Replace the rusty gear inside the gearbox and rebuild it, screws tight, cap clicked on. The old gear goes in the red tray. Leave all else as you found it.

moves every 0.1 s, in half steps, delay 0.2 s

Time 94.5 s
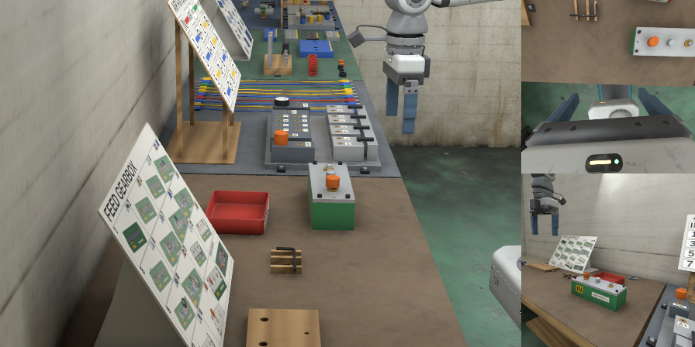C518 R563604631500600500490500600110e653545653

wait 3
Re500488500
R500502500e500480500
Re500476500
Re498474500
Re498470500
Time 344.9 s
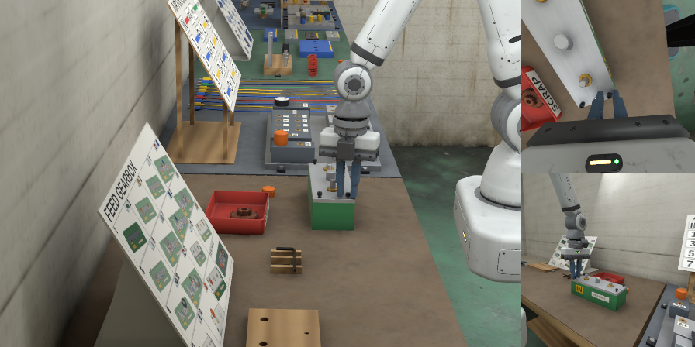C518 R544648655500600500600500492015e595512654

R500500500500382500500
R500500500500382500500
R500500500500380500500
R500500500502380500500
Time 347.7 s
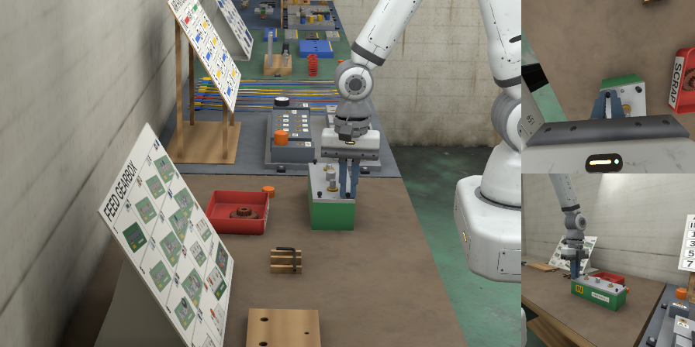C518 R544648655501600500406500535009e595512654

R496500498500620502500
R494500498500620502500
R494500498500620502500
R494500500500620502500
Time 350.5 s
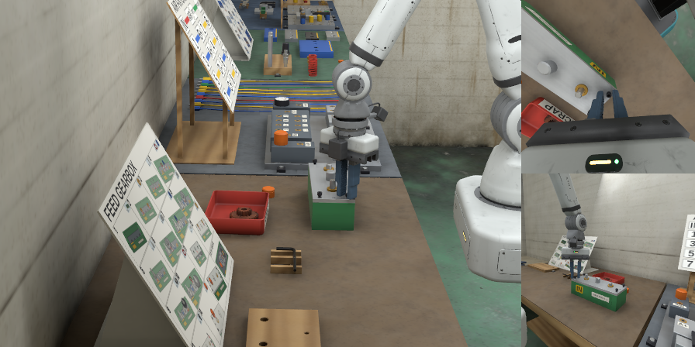C518 R544648655500600500586500449016e595512654

R500500500500380500500
R500500500500380500500
R500500502500382500500
R500500502500382500500
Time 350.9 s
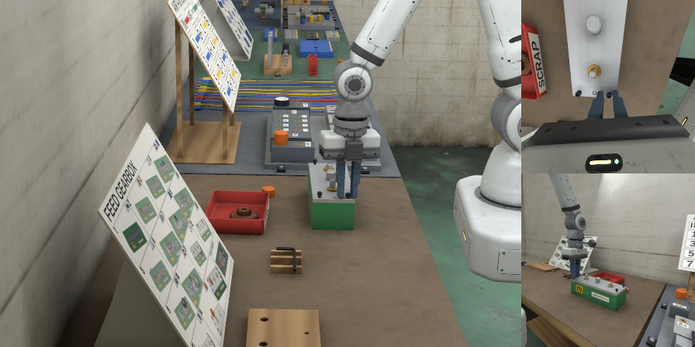C518 R544648655500600500593500536016e595512654

R500500500500382500500
R500500498500382498500
R500500500500382498500
R500500500500380500500
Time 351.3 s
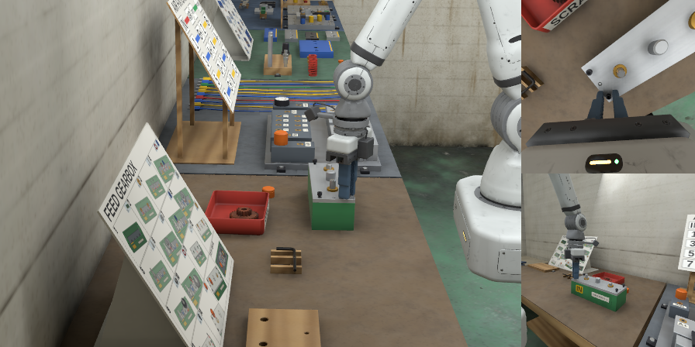C518 R544648655500600500531500595016e595512654

R500500500500380500500
R500500500500382500500
R500500500500382500500
R500498500500382500500
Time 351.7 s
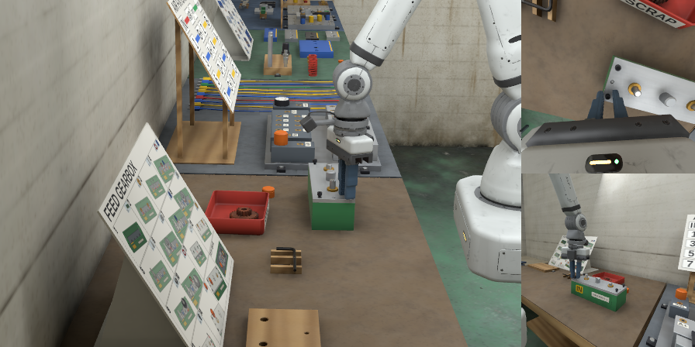C518 R544648655500600500445500583016e595512654

R502498500500382500500
R500500500500380500500
R500500500500380500500
R500500500500382500500
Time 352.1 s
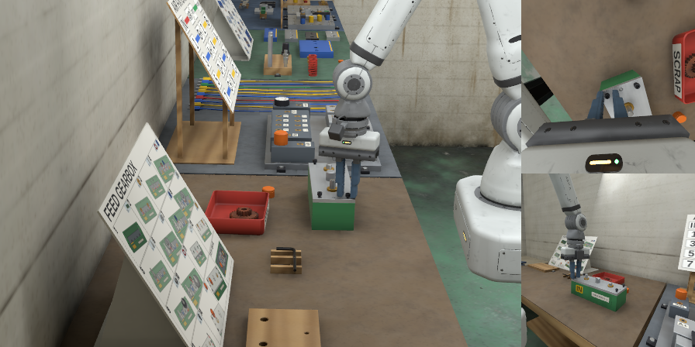C518 R544648655500600500400500509016e595512654

R500500500500382502500
R500500500500382500500
R500500500500382500500
R500500500500398500484
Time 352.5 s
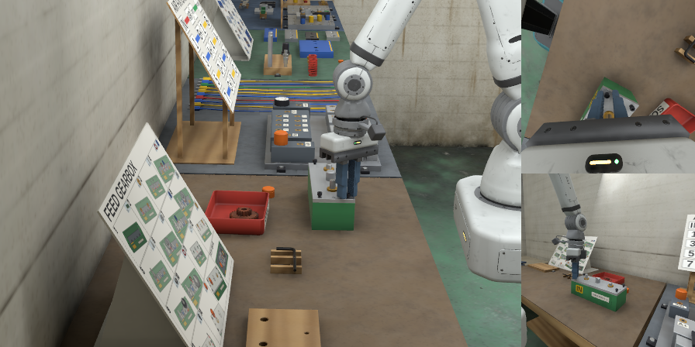C518 R544648655500600500431500428016e595512654

R500500500500480500500
R500498500500570500500
R500498498500612500500
R500498498500620502500
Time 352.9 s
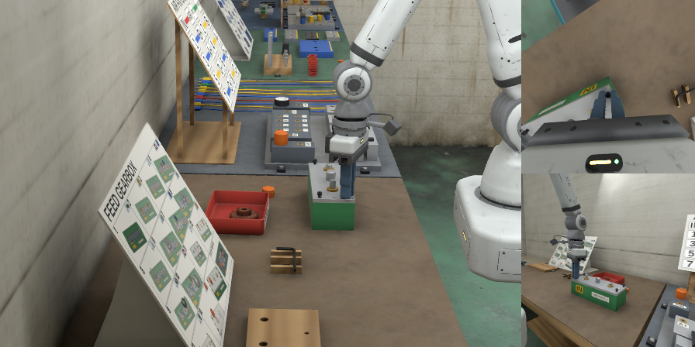C518 R544648655500600500445500417009e595512654

R498498498500620502500
R498498498500620500500
R498500496498622500500
R496500496498622502500
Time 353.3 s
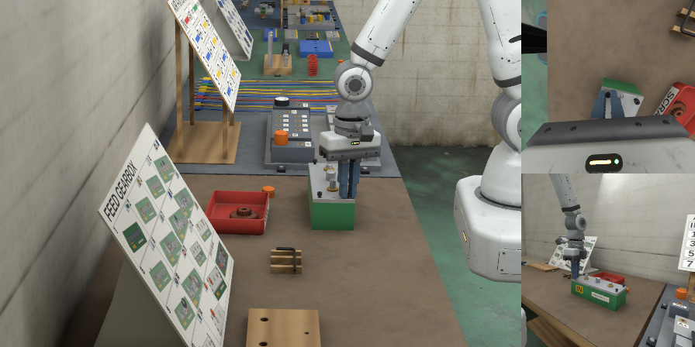C518 R544648655500600501400500491009e595512654

R496498496500620502500
R496498498500620502500
R494498498498620502500
R494498498498622502500
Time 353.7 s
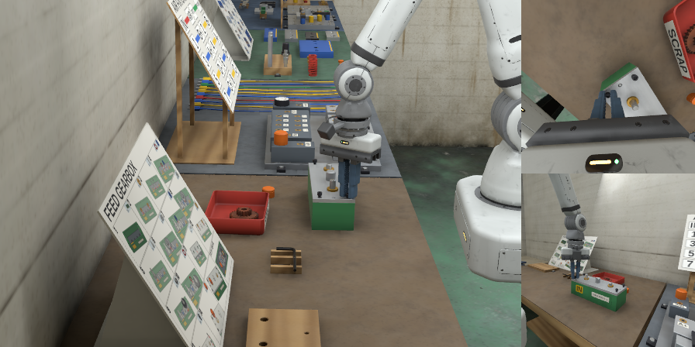C518 R544648655500600501431500572009e595512654

R494500498500622502500
R494500500500620502500
R494498500500620502500
R494498500500622502500
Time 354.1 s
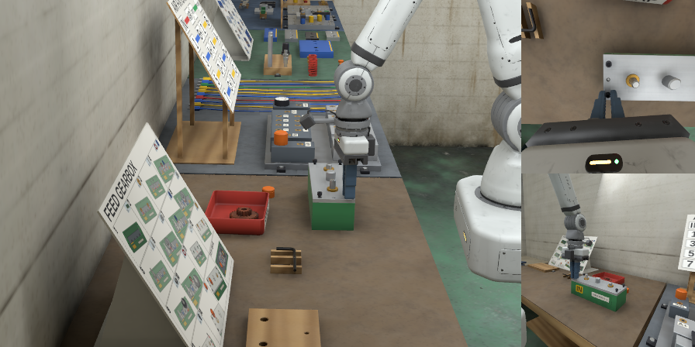C518 R545648655501600500513500599009e595512654

R494498502500622502500
R494498502500620502500
R494498502500620502500
R494498502500620500500
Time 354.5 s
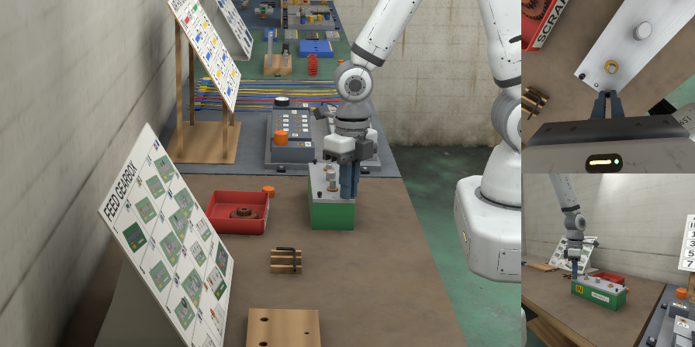C518 R544649655500600500586500552009e595512654

R496498504502620500500
R496498504502622502500
R496498504502622502500
R498498504500620502500
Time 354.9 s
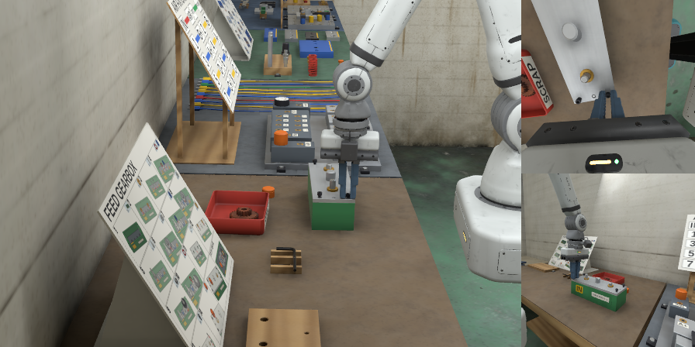C518 R544649655501600500594499465009e595512654

R498498502500620500500
R498500502500612500500
R500498502502572500500
hold
